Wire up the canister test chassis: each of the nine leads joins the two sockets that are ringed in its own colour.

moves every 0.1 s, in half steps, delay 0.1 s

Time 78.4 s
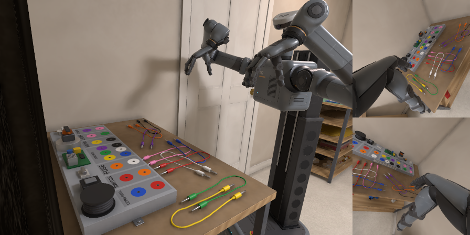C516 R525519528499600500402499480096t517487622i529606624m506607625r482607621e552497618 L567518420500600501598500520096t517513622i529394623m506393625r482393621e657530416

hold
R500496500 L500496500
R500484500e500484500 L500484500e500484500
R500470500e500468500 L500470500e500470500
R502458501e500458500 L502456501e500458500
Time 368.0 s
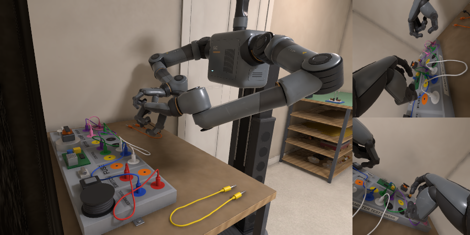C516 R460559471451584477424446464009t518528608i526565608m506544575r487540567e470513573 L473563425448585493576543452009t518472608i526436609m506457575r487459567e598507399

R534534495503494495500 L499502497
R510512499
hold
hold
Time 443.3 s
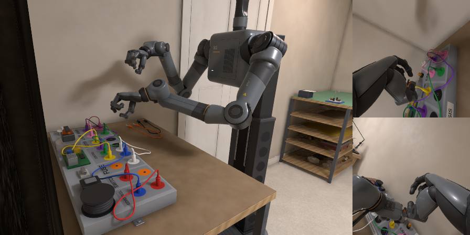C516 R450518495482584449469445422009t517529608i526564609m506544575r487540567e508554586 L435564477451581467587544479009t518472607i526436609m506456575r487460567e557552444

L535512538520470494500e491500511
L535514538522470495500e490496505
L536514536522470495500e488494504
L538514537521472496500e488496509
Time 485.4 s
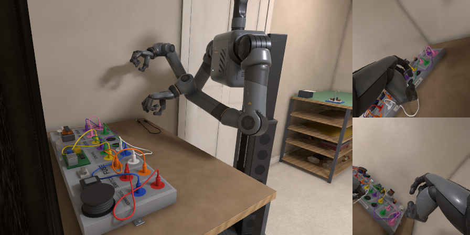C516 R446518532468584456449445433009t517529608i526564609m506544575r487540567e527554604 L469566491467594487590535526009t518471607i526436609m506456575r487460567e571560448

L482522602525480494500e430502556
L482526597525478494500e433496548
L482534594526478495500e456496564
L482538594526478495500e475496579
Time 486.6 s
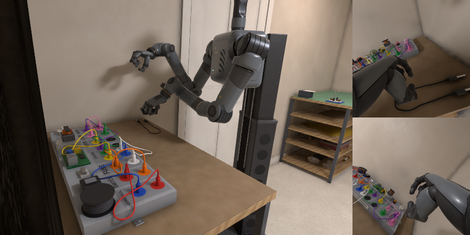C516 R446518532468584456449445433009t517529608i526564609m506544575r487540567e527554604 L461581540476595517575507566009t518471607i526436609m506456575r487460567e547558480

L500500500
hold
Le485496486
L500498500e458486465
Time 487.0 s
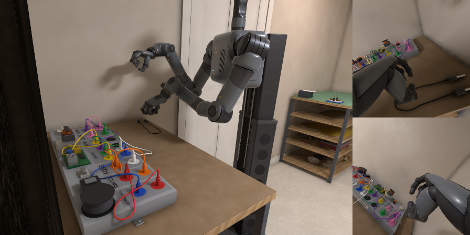C516 R446518532468584455449445433009t517529608i526564609m506544575r487540567e527554604 L461581540476595517575507566009t518471607i526436609m506456575r487460567e547558479

Le439476451
Le433470449
L500498500e432464454
Le434458459
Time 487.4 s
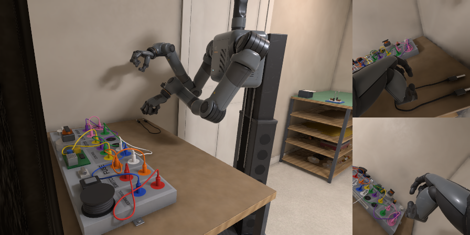C516 R446518532468584455449445433009t517529608i526564609m506544575r487540567e527554604 L461581540476595517575507566009t518471607i526436609m506456575r487460567e536554471

L501498503e435450465
L499498502e436446470
L499498502e439442474
Le438436478
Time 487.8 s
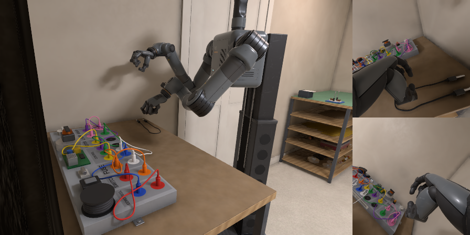C516 R446518532468584455449445433009t517529608i526564609m506544575r487540567e527554604 L461581540476595517575507566009t518471607i526436609m506456575r487460567e522544463

L499498502e442430483
L501498503e445426490
L501498503503500499500e448422496
L497506517506496499500e466448514
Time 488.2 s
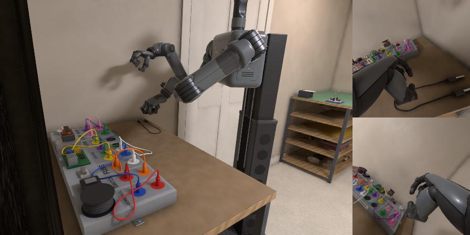C516 R446518532468584455449445433009t517529608i526564609m506544575r487540567e527554604 L461581540476596517575507566009t518471607i526436609m506456575r487460567e509529460

L490516539511492497500e489488538
L486526557515488498500e504516554
L483530565517484499500e512524561
L485528563517486499500e513522562
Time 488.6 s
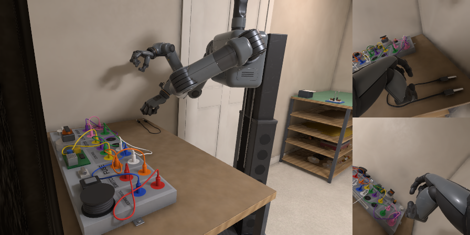C516 R446518532468584456449445433009t517529608i526564609m506544575r487540567e527554604 L459584547475594522571502571008t518471607i526436609m506456575r487460567e505524467

L487526560517488499500e514516558
L487522551514488499500e508504552
L492518544512490500500e501492548
L494510532507496500500e498488534
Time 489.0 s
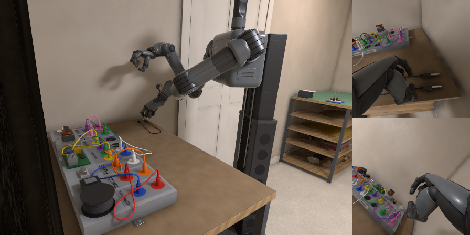C516 R446518532468584456449445433009t517529608i526564609m506544575r487540567e527554604 L456590560474592531563492577009t518471607i526436609m506456575r487460567e508527480

L497504520e499492521
L501502510
L502500504
hold
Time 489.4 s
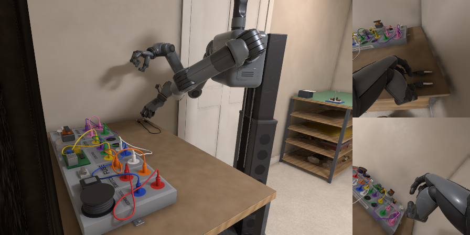C516 R446518532468584455449445433009t517529608i526564609m506544575r487540567e527554604 L456592566473591533562490578008t518471607i526436609m506456575r487460567e508526485

hold
L499502502
L494518506500498500500
L491536511500496500500
L492540509500496500500
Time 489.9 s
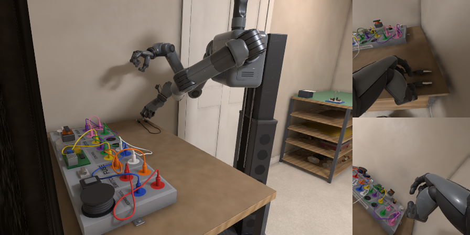C516 R446518532468584455449445433009t517529608i526564609m506544575r487540567e527554604 L455593566473591533561490578008t518471607i526436609m506456575r487460567e509526487

L495536504
L497528501500498500500
L500522500
hold
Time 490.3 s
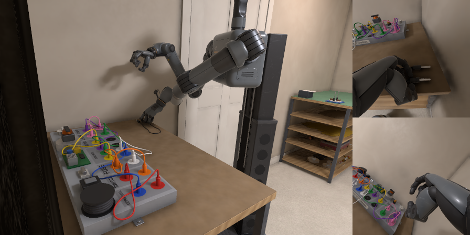C516 R446518532468584455449445433009t517529608i526564609m506544575r487540567e527554604 L454601568473591532560490580008t518471607i526436609m506456575r487460567e512529492

L500504500
L500504500
hold
hold
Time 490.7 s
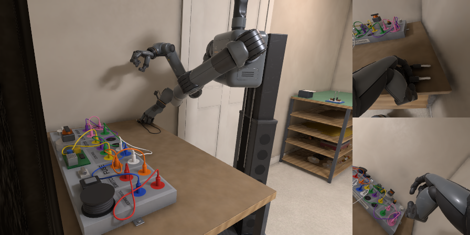C516 R446518532468584455449445433009t517529608i526564609m506544575r487540567e527554604 L454602568472591532560490580008t518471607i526436608m506456575r487460567e513529492

Lt500498501i500502501
Lt500496500i500504500
hold
Li500505500
Lt499498500i499504500
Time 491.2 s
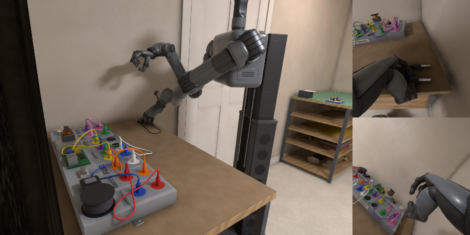C516 R446518532468584455449445433009t517529608i526564609m506544575r487540567e527554604 L454602568472591532560490580004t518469607i525439608m506456575r487460567e513529492

Li500500501
Lt500496498i499506497m500500498r500500499
Lt501489495i499512494m500500497r500500497
Lt502483492i498517490
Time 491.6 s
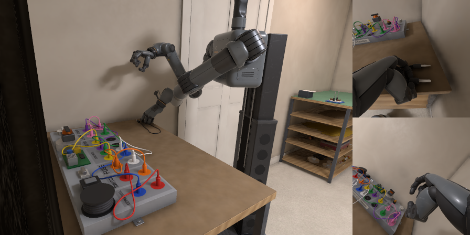C516 R446518532468584455449445433009t517529608i526564609m506544575r487540567e527554604 L454602568472591532559490580002t518468607i525441609m506456575r487460566e513529492

Lm500500497r500500497
Li499515491m500500497r500500497
Lt503483492m500500497r500500497
L501500498m500500497r500500497
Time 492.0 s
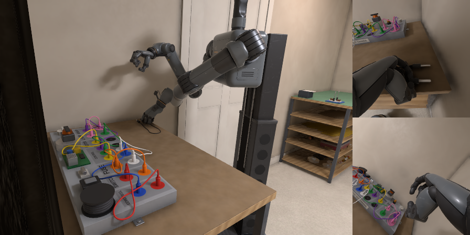C516 R446518532468584455449445433009t517529608i526564609m506544575r487540567e527554604 L454602568473591532560490580000t517467606i525444608m506456571r487460563e513529492

L501492498m500500497r500500497
L499482497
L498470499t503486494i499513493m500500497r500499497e486486489
L500464500t503491497i499509496m500500497
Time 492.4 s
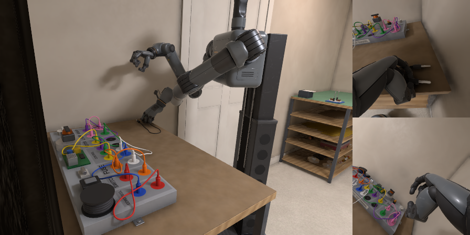C516 R446518532468584455449445433009t517529608i526564609m506544575r487540567e527554604 L454600568473591532559490580000t515466607i525444608m506456567r487459559e512529491

L502466501t503492497i499507496m500500497r500499498
L500474500m500499498r500499499
L500486500r500499499
hold
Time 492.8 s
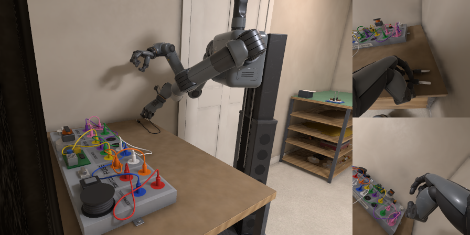C516 R446518532468584455449445433009t517529608i526564609m506544575r487540567e527554604 L454594567472591532559490580000t515467607i525444609m506456564r487458557e510526489

hold
L500500500
L499500497498502499500
L503496483497514493500
L507492466496526488500
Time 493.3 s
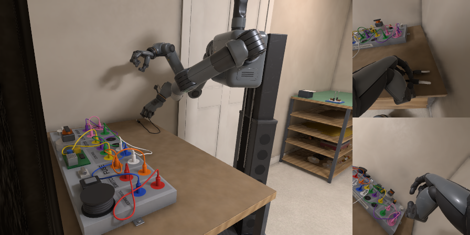C516 R446518532468584455449445433009t517529608i526564609m506544575r487540567e527554604 L454593567473591532560490579001t515467607i525444608m506455564r486458556e509526489

L507488455493532484500e474480428
L507488450491534485500e476476431
L510486445487534490500t503491496i499509496e482474430
L513486440485532493500t503492496i500508496e486472431
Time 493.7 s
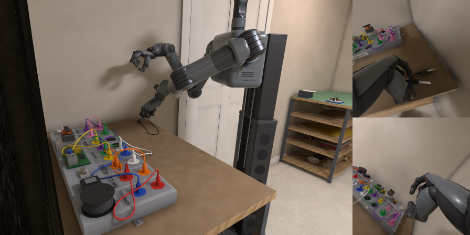C516 R446518532468584455449445433009t517529608i526564609m506544575r487540567e527554604 L456591559489594531574487565001t515467607i525444608m506455564r486458556e505523476

L515482434480532497500t503490495i499509495
L514482428478530501500t503491496m500500499
L513480426479530504500t503490496
L509480424478528505500t503488495i499511494e498460435
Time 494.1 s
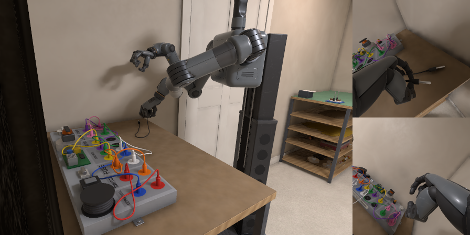C516 R446518532468584455449445433009t517529608i526564609m506544575r487540567e527554604 L459588544497598519588493548001t516467607i525444609m506455563r486458556e502517461

L506478422476526509500t503490495i499509495e497450440
L503474419475524510500t503488494i499511494
L500472420474522512500t503489495i499510494
L497472421474520512500t503488495
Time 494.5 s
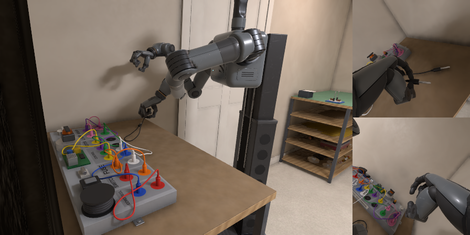C516 R446518532468584455449445433009t517529608i526564609m506544575r487540567e527554604 L460583527493600504595506529000t515467607i525444609m506455563r486458556e502507447

L493472420473518514500t503489495e510456457
L490472421472516515500t503492496i499507496r500499500e510452461
L489470423471514517500e512458465
L491470424470512519500e515460464
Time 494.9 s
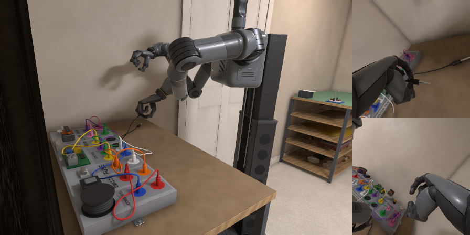C516 R446518532468584455449445433009t517529608i526564609m506544575r487540567e527554604 L458577509482597486597520513000t515467607i525444609m506455563r486457556e504498437

L491470424470510519500e515466472
Re500500500 L490472425468508518500e514468473
L488474424468508518500e511468479
L485476425468506518500t503490496i499508495m500500501
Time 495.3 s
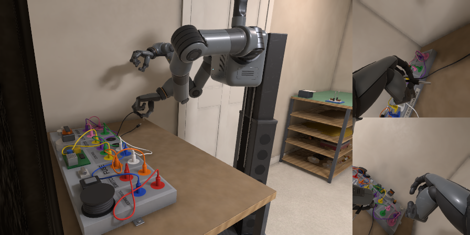C516 R446518532468584455449445433009t517529608i526564609m506544575r487540567e527553604 L455570492467588467594535499001t515467607i525444609m506455563r486457556e507490430

L480476426468506518500t503491496i499507496
L479482428466504517500
L473486429466502517500
L466488432466502517500e511508486
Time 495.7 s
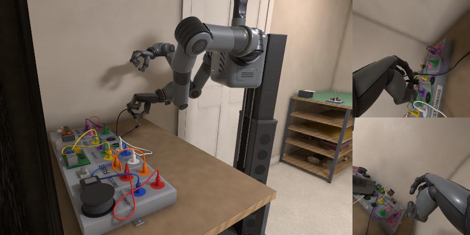C516 R446518532468584455449445433009t517529608i526564609m506544575r487540567e526554604 L450565475454573449588545485001t515467607i525444609m506455564r486457556e510485426

L461496434466502514500e516526482
L461504438466500514500i499508496e515542483
Re500500500 L461516441466500514500t503489495i499510494e510544492
L464526447469500512500t504487494i499511493e500540504
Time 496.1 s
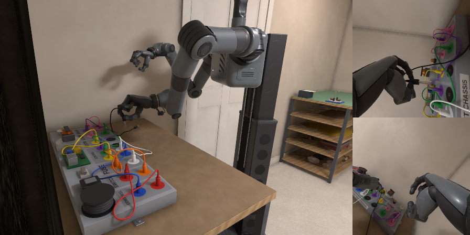C516 R446518532468584455449445433009t517529608i526564609m506544575r487540567e526554604 L442563461446552434582550472001t515467607i525444609m506455564r486457556e513490423

L475534468477502507500i499510494e501540506
L490542487486504503500t503492496i499507496m500500499e505544503
L499530494494504501500e502528504
L501516498498502499500e502512501
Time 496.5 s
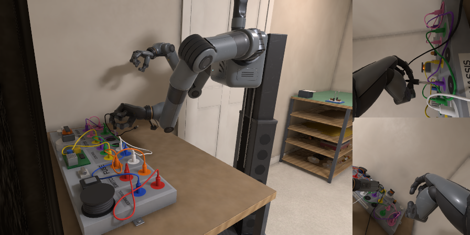C516 R446518532468584455449445433009t517529608i526564609m506544575r487540567e527554604 L436569453442536427579549462000t515467607i525444609m506455564r486457556e514499423

hold
hold
L502500501
hold
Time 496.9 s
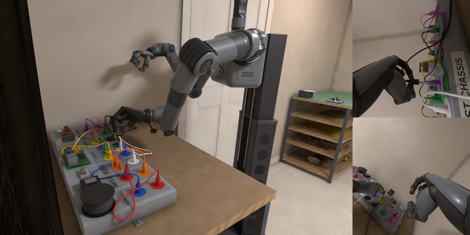C516 R446518532468584455449445433009t517529608i526564609m506544575r487540567e527554604 L436571453442536427578548461001t515467607i525444609m506455563r486457556e514501423

hold
hold
L501514503
L502526504
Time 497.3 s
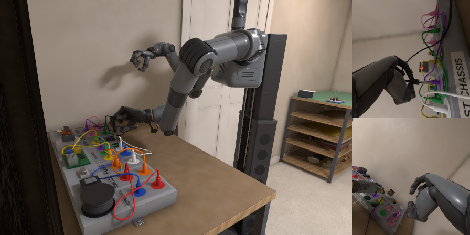C516 R446518532468584455449445433009t517529608i526564609m506544575r487540567e527554604 L436571453442536427578548461001t515467607i525444609m506455563r486457556e514501423

L503528507
L501522506502500501500
hold
hold
